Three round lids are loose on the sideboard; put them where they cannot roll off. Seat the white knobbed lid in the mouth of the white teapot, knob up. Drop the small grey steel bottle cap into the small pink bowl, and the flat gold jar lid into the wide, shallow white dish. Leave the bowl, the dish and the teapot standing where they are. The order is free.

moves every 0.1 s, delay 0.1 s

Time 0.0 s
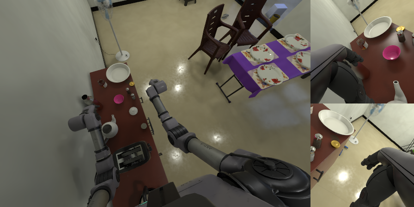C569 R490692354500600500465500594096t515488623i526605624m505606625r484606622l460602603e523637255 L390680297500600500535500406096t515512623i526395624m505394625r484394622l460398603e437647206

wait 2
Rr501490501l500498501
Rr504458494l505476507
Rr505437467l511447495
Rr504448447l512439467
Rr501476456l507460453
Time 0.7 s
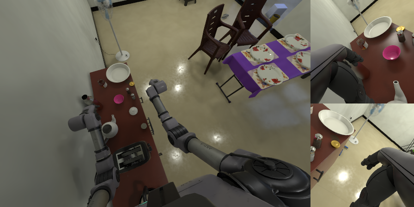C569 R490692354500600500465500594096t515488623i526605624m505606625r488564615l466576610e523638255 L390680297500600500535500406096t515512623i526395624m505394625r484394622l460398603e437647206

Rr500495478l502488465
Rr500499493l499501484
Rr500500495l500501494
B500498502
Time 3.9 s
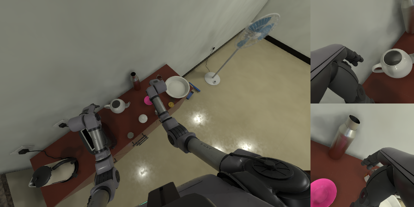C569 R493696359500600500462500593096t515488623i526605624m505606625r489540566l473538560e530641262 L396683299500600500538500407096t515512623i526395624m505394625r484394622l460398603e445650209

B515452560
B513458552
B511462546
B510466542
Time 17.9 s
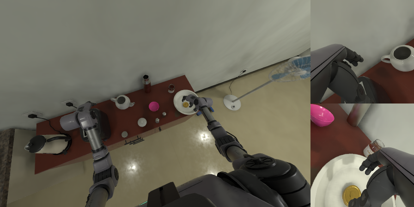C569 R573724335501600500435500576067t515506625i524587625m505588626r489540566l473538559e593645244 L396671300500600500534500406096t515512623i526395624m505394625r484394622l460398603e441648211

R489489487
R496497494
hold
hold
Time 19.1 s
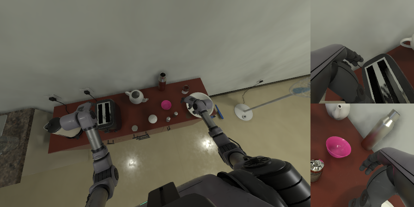C569 R560716330500600500433500575067t515506625i524587625m505588626r489540566l473538559e591642236 L388667296500600500537500407096t515512623i526395624m505394625r484394622l460398603e438645210

B498544572
B499544573
B499541569
B499537562
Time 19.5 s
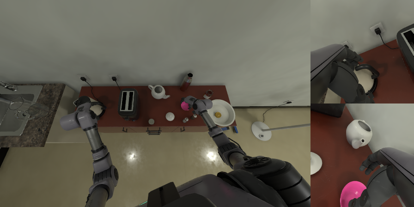C569 R561716331500600500433500574067t515506625i524587625m505588626r489540566l473538559e594643237 L391668296500600500538500407096t515512623i526395624m505394625r484394622l460398603e441645211

B499530550
B500522537
B500514524
hold
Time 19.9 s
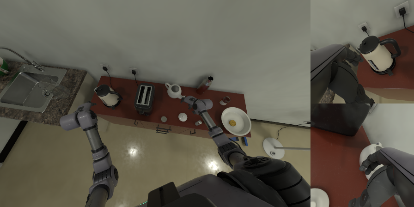C570 R565721328500600500434500575067t515506625i524587625m505588626r489540566l473538559e595647235 L394672295500600500537500407096t515512623i526395624m505394625r484394622l460398603e441650207

hold
hold
hold
hold
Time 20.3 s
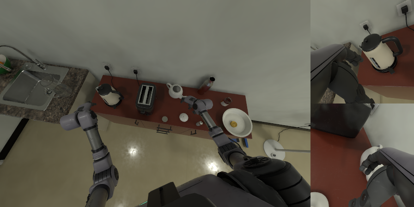C570 R567721328500600500434500575067t515506625i524587625m505588626r489540566l473538559e595647235 L396673296500600500536500407096t515512623i526395624m505394625r484394622l460398603e441650207

hold
R503504486500497500500t500501500i500498500m500498500
R506509472500493500500t500504500i500495500m500495500
R508512463500491500500t500508500i499492500m500491500
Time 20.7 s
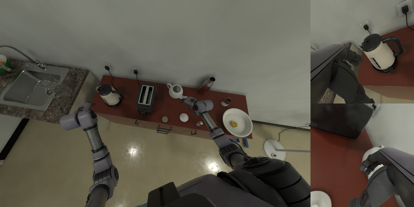C569 R571721327500600500432500574066t515506625i524587625m505587626r489540566l473538559e598646236 L398671300500600500535500406096t515512623i526395624m505394625r484394622l460398603e444649211

R507511465500492500500t500510500i499490500m500489500
R506510469500493500500t500511500i499489500m500489500
R505508474500494501500t500510500i500495500m500494500
R504505485500496501500t500504500i500495500m500495500
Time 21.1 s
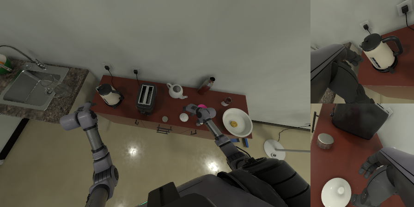C569 R574725312500600500424500565040t515519625i523574625m505574626r489540566l473538559e606643225 L398671300500600500535500406096t515512623i526395624m505394625r484394622l460398603e444649211

Rt500503500i500497500m500497500
R500500500i500498500
Rt500508498i500496499m500496498r500500499l500500499
Rt500502500i500499500m500499500r500501500l500500501
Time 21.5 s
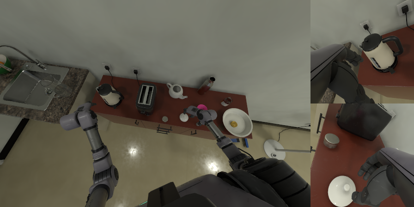C569 R574726310500600500423500564035t515521625i523571625m505571626r489540566l473538559e606642225 L398671300500600500535500406096t515512623i526395624m505394625r484394622l460398603e444649211

Rr500500501
R498506500r500500501l500500501
R496517499m500501500
R495525498
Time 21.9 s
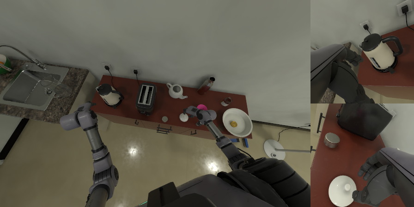C570 R571729308500600500422500563032t515523625i523570625m505570626r489540567l473538560e603644222 L396673296500600500536500407096t515512623i526395624m505394625r484394622l460398603e441650207

R495527498
R497524499
R499520499
R500513499
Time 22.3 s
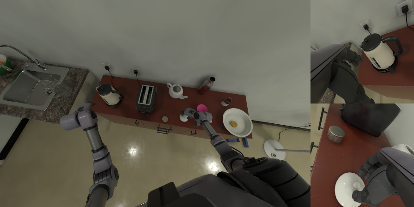C569 R572739310500600500423500564032t515523625i523570625m505571625r489540567l473538560e599646228 L398671300500600500535500406096t515512623i526395624m505394625r484394622l460398603e444649211

R500505500
hold
hold
R500500500
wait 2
R501500500
hold
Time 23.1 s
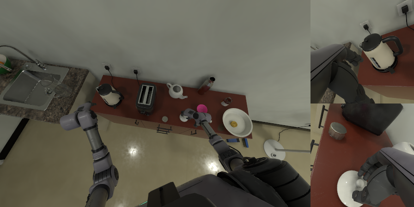C569 R572741310500600500423500564032t515523625i523570625m505571625r489540567l473538560e597647229 L398671300500600500535500406096t515512623i526395624m505394625r484394622l460398603e444649211

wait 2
Rt500503500i500498500m500498500
Rt500506500i499495500m500495500
Ri499495500m500495500
Rt500506500i499494500m500495500
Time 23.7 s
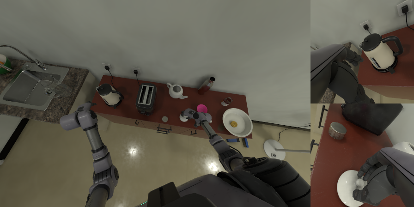C569 R572741310500600500423500564026t515527625i522567626m505568625r489540567l473538560e597647230 L398671300500600500535500406096t515512623i526395624m505394625r484394622l460398603e444649211

Rt500505500i499494500m500495500
Rt500505500i499494500m500495500
Rt500505500i499494500m500495500
Rt500500499i500499500m500495500
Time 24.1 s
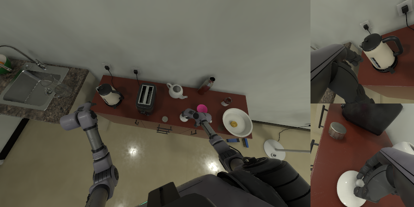C569 R572741310500600500423500564015t515531625i522562626m505562625r489540567l473538560e597647230 L398671300500600500535500406096t515512623i526395624m505394625r484394622l460398603e444649211

Rt500500499i500500499m500494500
Rt501509498i499494498m500498499r500500499l500500499
Rt502516496i499491498m500497498r500500497l500500497
Rt501517496i499491498m500497497
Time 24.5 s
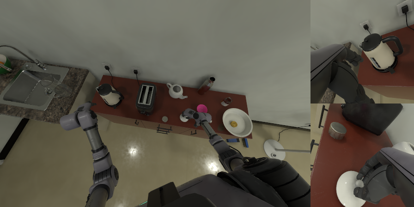C569 R572741310500600500423500564014t515531625i522561626m505559626r489540566l473538559e597647230 L398671300500600500535500406096t515512623i526395624m505394625r484394622l460398603e444649211

R500498500r500500497
R500489500t502514496m500495498r500500497l500500498
R500476500500501500500r500500497l500500498
R500464502500502500500m500495498r500500497l500500498
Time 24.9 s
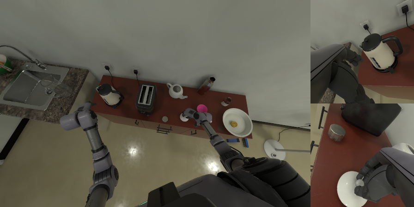C569 R572738310500600500423500564012t514533625i522561626m505560625r489540562l473538556e598647228 L398671300500600500535500406096t515512623i526395624m505394625r484394622l460398603e444649211

R498454506500503500500t502514495i499490496r500500497l500500498
R496452514500504500500t502516495i499489496m500494497l500501498
R494454523499505500500t502518494i499488496m500493497r500501497l500501498
R490460535500506500500l500501498
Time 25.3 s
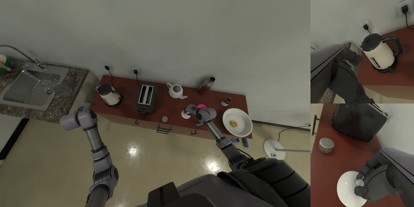C569 R571718314500600500426500568012t515533625i522561626m505559625r489540559l473538554e606643224 L398671300500600500535500406096t515512623i526395624m505394625r484394622l460398603e444649211

R488469542500507500500t503519494l500501498
R486478548500507500500r500501499
R486485552500507500500
R485490553500507500500
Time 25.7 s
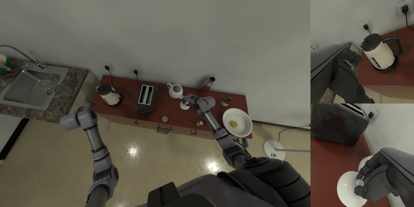C569 R566706332500600500434500575012t515533625i522561626m505559625r488542557l472539552e602644235 L398671300500600500535500406096t515512623i526395624m505394625r484394622l460398603e444649211

R485492552500507500500
R485492552501507500500
R486492551501507499500
R487494547500506499500
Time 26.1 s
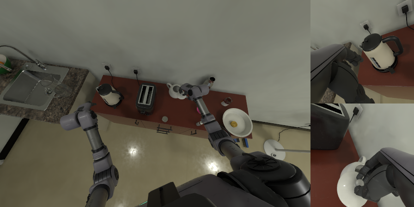C569 R559703357500600499443500582011t515533625i522561626m505559625r488542556l472539551e583645259 L398671300500600500535500406096t515512623i526395624m505394625r484394622l460398603e444649211

R487494542500505499500
R490495534501504499500
R493496526501504500500
R496498515
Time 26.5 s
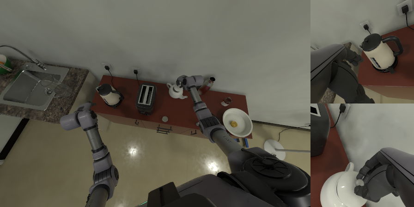C569 R555700373500600499448501586011t515533625i522561626m505559625r488542556l472539551e573639274 L398671300500600500535500406096t515512623i526395624m505394625r484394622l460398603e444649211

hold
R500501500
hold
hold
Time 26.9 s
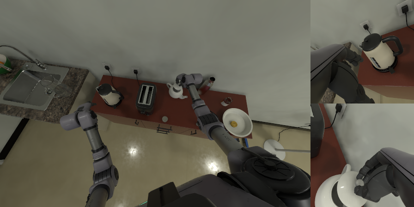C569 R554700374500600500449500586011t515533625i522561626m505559625r488542556l472539551e572639275 L398671300500600500535500406096t515512623i526395624m505394625r484394622l460398603e444649211

R500511499
R500522499
R500526500
R500523501
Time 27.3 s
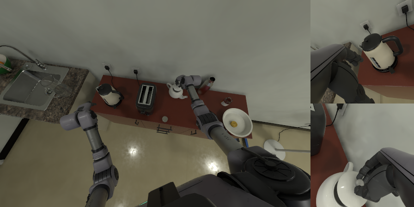C569 R554707374500600499449500586011t515533625i522561626m505559625r488542556l472539551e571638276 L398671300500600500535500406096t515512623i526395624m505394625r484394622l460398603e444649211

R500518500
R500514499t502518494i499487495r500501499l500501499
R500507500
hold
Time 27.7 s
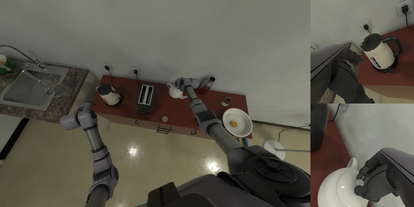C569 R554714374500600500449500586011t515533625i522561626m505559625r488543556l472540551e568636279 L398671300500600500535500406096t515512623i526395624m505394625r484394622l460398603e444649211

hold
R500501500t502514496i499491497m500495498
Rt501505499i500497499m500498499
Rt500499500i500501500m500501500
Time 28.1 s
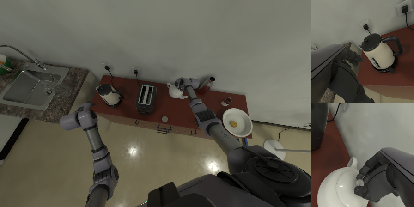C569 R554714374500600500449500586012t515532625i522561626m505559625r488543555l472540550e568636279 L398671300500600500535500406096t515512623i526395624m505394625r484394622l460398603e444649211

hold
Ri500501500m500501500
Rt500500499i500501500m500501500
Rt500498500i500503500m500503500
Rt500494500i501506500m500508500r500499503l500499503
Rt500493500m500509500r500498506l501498505
Rt500496500m500505500r500498507l501498506
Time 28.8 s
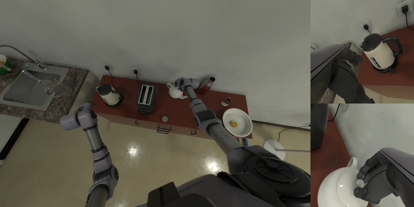C569 R554714374500600500449500586020t514529625i522565626m505563625r488543556l472540551e568636279 L398671300500600500535500406096t515512623i526395624m505394625r484394622l460398603e444649211

Rr500498506l500498505
Rr500499505l500499504
hold
hold
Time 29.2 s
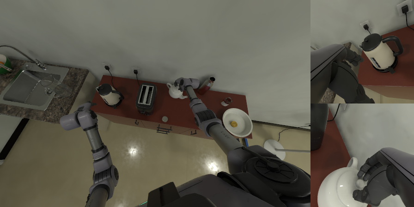C569 R554714374500600500449500586029t514525625i522569626m505568625r489540564l473537558e568636279 L398671300500600500535500406096t515512623i526395624m505394625r484394622l460398603e444649211

R499488499500499500500t501498500i500502500m500502500l500500501
R498477495500497500500t501495500i501506500m500506500
R494474483500494500500t500491500i501509500m500509500
R489478470500492500500t500489500i501511500m500511500
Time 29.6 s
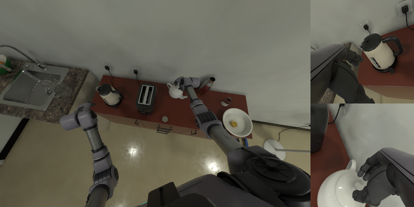C569 R554709373500600500447500585032t515523625i523571626m505570625r489540566l473537559e570638276 L398671300500600500535500406096t515512623i526395624m505394625r484394622l460398603e444649211

R484492460500491500500t500488500i501511500m500511500
R482505455500490500500t500489500i501510500m500510500
R481515453499490500500
R482520454499490501500
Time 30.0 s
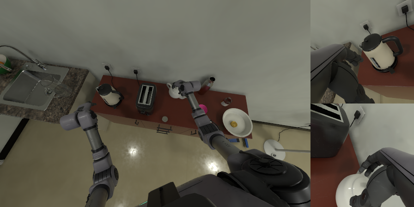C569 R547705355501600501435500576062t515508625i524585626m505585625r489540566l473537560e574648256 L398671300500600500535500406096t515512623i526395624m505394625r484394622l460398603e444649211

R482521456499490501500
R482522454499491500500
R482521456500491500500
R482521456500491500500
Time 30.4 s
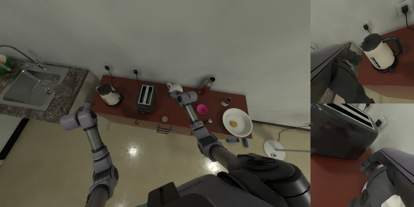C569 R540713338500600500427500568066t515506625i524587626m505587625r489540566l473537560e573651245 L398671300500600500535500406096t515512623i526395624m505394625r484394622l460398603e444649211

R483521456500491500500
R483520457499491501500
R485518462499492501500
R486516466500493500500
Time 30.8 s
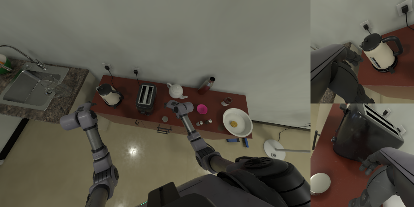C569 R532722319500600500418500557066t515506625i524587626m505587625r489540566l473537560e569653231 L398671300500600500535500406096t515512623i526395624m505394625r484394622l460398603e444649211

R489513472500495500500
R491511477500496500500
R495506487500497500500
hold
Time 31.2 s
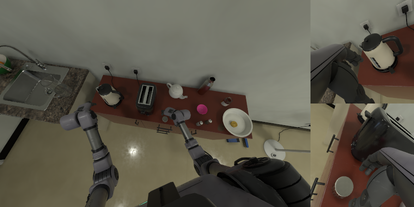C569 R527728306500600500413500550066t515506625i524587626m505587625r489540566l473537560e565653222 L398671300500600500535500406096t515512623i526395624m505394625r484394622l460398603e444649211

hold
hold
R498512499
R496523498
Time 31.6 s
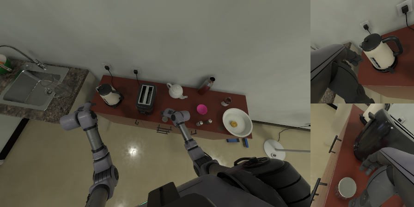C569 R527728305500600500413500549066t515506625i524587626m505587625r489540566l473537560e565653222 L398671300500600500535500406096t515512623i526395624m505394625r484394622l460398603e444649211

R496527498
R497525499
R499522499
R499516500500500500500
